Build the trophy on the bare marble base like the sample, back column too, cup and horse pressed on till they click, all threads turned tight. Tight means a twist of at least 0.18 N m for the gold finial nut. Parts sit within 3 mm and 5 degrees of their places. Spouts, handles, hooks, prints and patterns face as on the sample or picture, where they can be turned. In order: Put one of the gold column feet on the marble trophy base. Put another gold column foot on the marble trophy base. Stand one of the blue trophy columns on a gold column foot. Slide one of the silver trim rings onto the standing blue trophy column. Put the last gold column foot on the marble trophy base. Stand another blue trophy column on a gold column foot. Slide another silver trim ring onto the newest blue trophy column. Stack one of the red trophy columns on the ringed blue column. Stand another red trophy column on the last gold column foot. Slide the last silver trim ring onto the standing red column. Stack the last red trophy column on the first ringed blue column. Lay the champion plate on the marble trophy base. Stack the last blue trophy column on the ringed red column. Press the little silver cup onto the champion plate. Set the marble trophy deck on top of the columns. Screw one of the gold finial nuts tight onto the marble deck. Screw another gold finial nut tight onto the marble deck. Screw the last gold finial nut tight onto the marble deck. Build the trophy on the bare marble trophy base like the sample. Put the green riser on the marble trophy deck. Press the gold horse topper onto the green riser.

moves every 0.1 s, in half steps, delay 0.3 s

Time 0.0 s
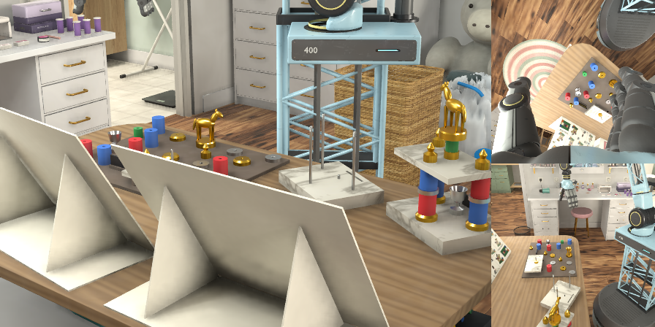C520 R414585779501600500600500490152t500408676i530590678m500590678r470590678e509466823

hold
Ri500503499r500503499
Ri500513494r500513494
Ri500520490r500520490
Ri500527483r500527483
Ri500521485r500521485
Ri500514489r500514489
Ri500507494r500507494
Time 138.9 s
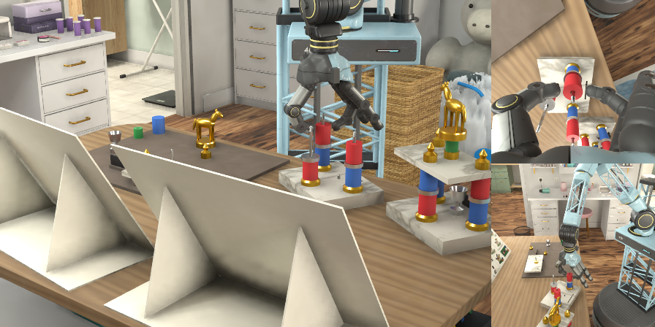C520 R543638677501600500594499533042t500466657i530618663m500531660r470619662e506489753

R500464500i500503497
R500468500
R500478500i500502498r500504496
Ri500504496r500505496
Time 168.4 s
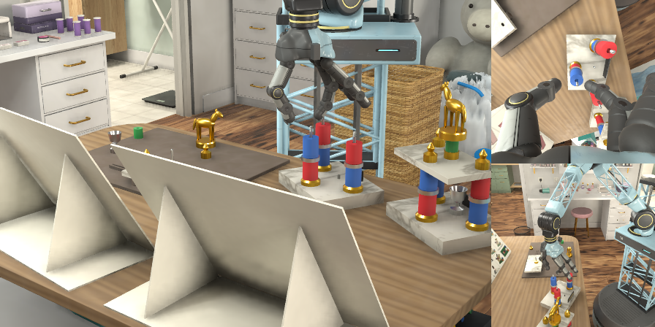C520 R531621657501600500594499533043t500466676i530625656m500532678r470624657e501491754

R404518560e466496552
R406520559e466498549
R406520559501500502500e466500549
R407520561
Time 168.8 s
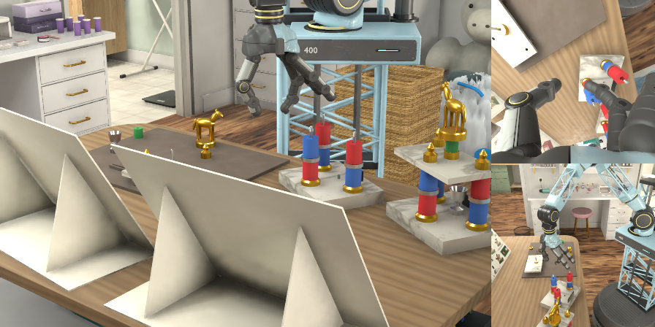C520 R512621669502600500594499533043t500466676i530625657m500532678r470625657e495488766

R407520561
R404518560
R404520560
R404520560
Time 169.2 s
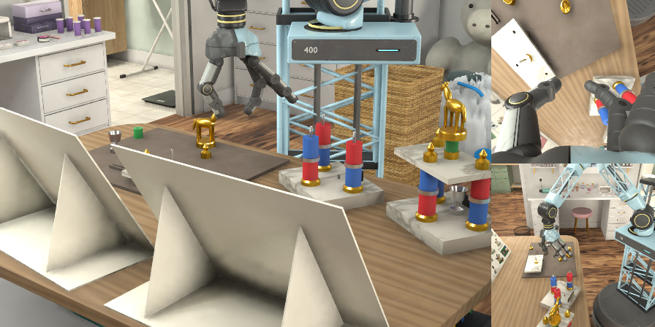C520 R494624680501600500594499534043t500466676i530625657m500532678r470625657e487488776

R406520559
R406518559e466516549
R407518561e466518549
R407520561e467520545
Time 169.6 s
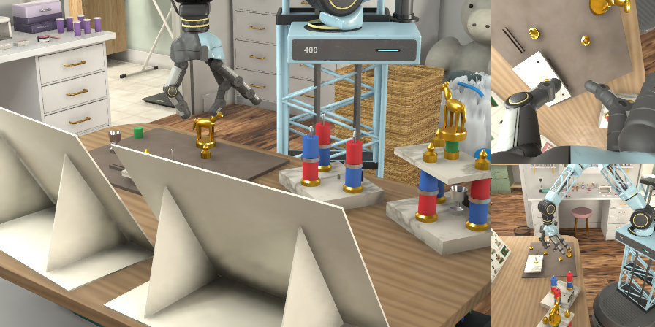C520 R472629693501600500594499534043t500466676i530625657m500532678r470625657e480490786

R406518559e470520542
R406520559e470522542
R406518559e470524542
R407518558e469524541
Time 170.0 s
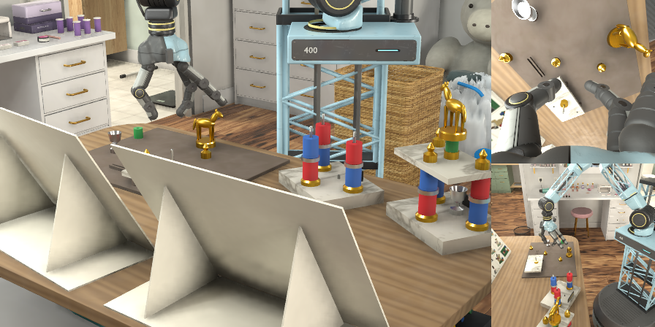C520 R452633705501600500594499534043t500466676i530625657m500532678r470625657e473493795

R413520555500500503500e471526536
R426524546
R445526535
R469526519
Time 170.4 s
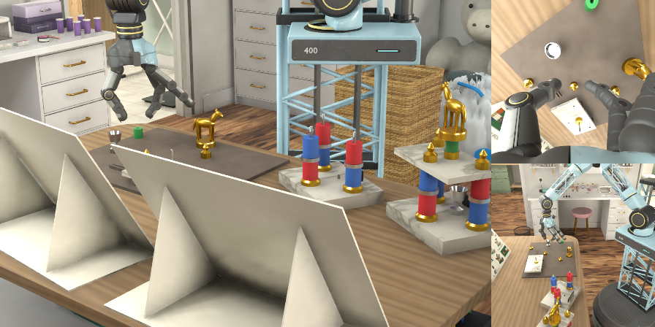C520 R432637717501600500594499533043t500466676i530625657m500532678r470625657e466499804

R490524506
R500514500
hold
hold
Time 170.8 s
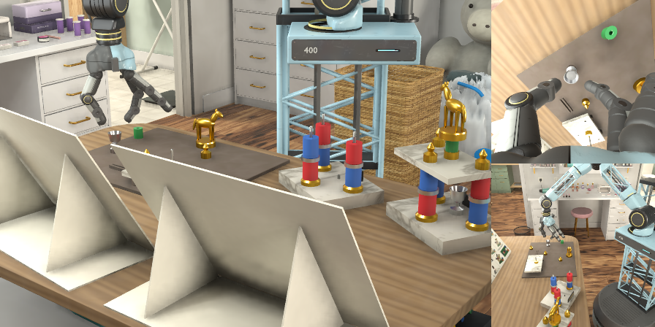C520 R420642725501600500594499533043t500466676i530625657m500532678r470625657e461504809

hold
hold
R499506498
R499516496
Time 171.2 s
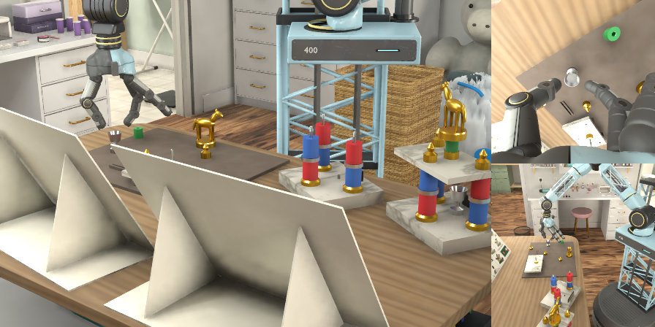C520 R420644725500600500594500533043t500466676i530625657m500532678r470625657e461505808

R499524496
R499526498t500502500m500497500
R500522500t500505500m500494500
R500516500t500505500
Rt500505500m500494500
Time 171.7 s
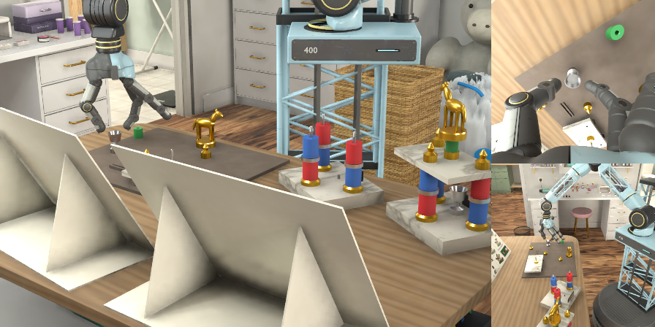C520 R420647724500600500594500533043t500466676i530625657m500532678r470625657e460506807

R500502500t500505500m500494500
Rt500502500m500498500
Rt500513495i500498502m500479492r500497503
Rt500527489i500495505m500460480r500493506
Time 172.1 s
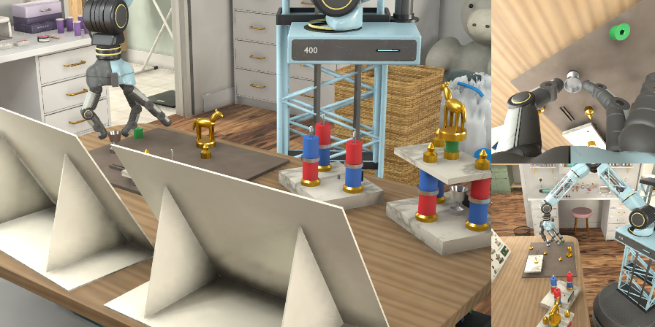C520 R420651724500600500594500533032t500471676i530625657m500526679r470625657e459508806

Rt500537482i500492507m500448467r500493506
Rt500535483i500492507r500492506
Rt500536482i500492506m500448468r500492506
R500492500t500535483i500492506r500492506
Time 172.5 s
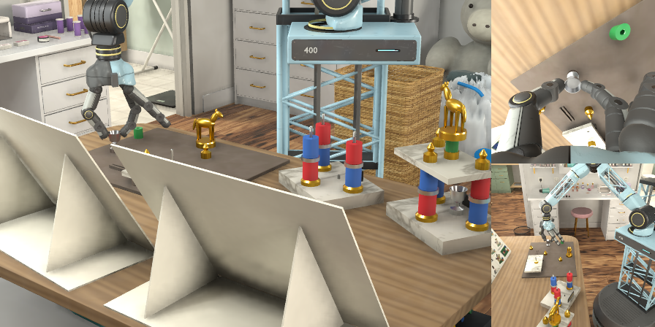C520 R419651724500600500594500533026t500473675i530622660m500523678r470621660e459508806

R500486500i500493505r500492505
R500478500i500493505r500492505
R502474499i500496503r500492505
R502474499r500492505
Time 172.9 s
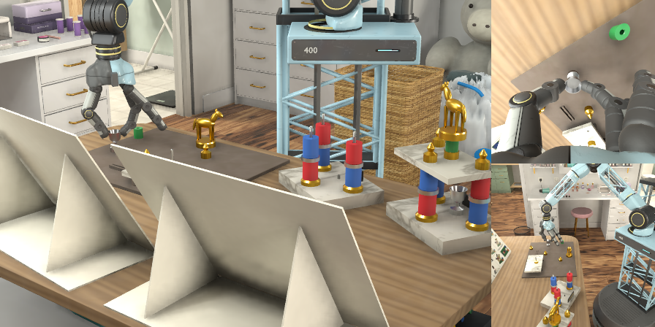C520 R419650724500600500594500533026t500474675i530612668m500523677r470611667e459508806

R501482502i500500499r500493504
R500492500
R500498500
hold
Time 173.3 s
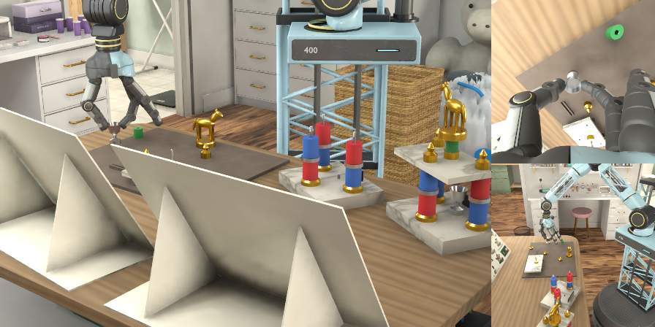C520 R420645724500600500594500534026t500474675i530607671m500523677r470603673e461505807

Rr500498501
R500498500
R502488499
R507476496
R525464489500496500500
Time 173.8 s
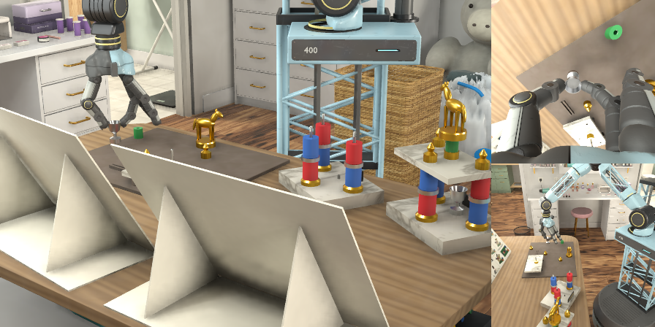C520 R420644724500600500594500533026t500474675i530602674m500523677r470598675e461505807

R548462476500492500500
R575468464500488500500e525472489
R591476455500486500500
R597482452500486500500
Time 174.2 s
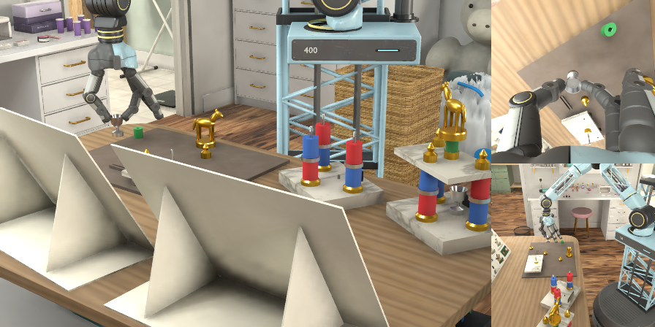C520 R423639722500600500594500535026t500474675i530602674m500523677r470597676e463502807

R598480448500486500500
R600480450500484497500
R598480451500484497500
R595482451500484500500
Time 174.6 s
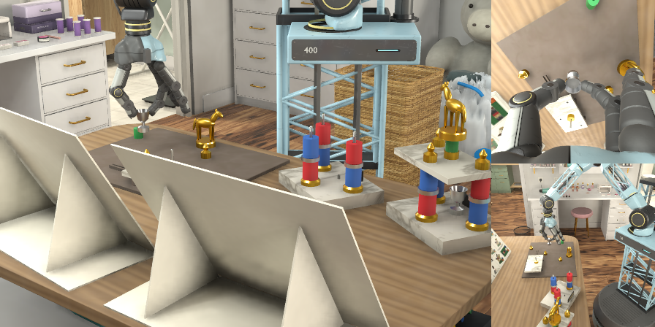C520 R441634714500600500590501544026t500474675i530602674m500523677r470597676e469496803

R597482450500486500500e523486466
R600480450499486498500
R598482451500486497500
R598480451500484500500
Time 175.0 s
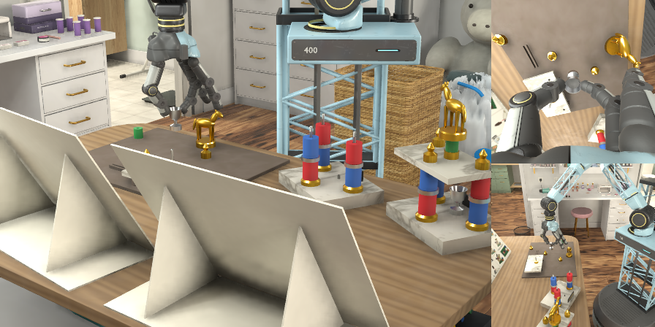C520 R462630703499600500584501554026t500474675i530602674m500523677r470597676e476491796

R598482451500484500500
R598480451499484498500
R597480450499484498500
R597482450500484500500e521500457
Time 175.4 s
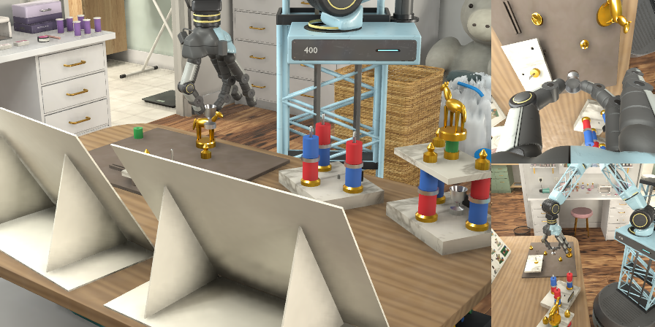C520 R480627695500600500579500561026t500474675i530602674m500523677r470597676e481488788

R598482451500486500500
R597480450500486497500
R597480450500484497500
R598482451500484500500
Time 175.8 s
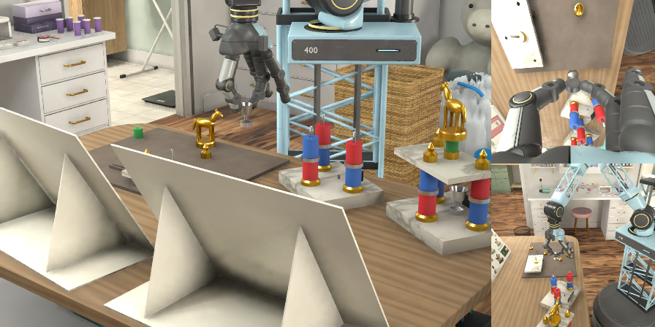C520 R503622684500600499570501571026t500474675i530602674m500523677r470597676e487487780

R598482451500486500500
R595484454499486498500
R588490455499486498500
R576510460499488498500e516522446
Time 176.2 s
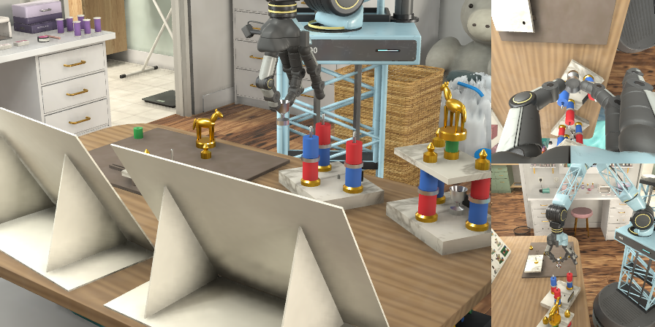C520 R523618674500600500563500578026t500474675i530602674m500523677r470597676e493487769

R566532466500490500500e512530444
R551554474500492500500e508536442
R542564479499492498500e508536445
R532566485497494500500e504534454
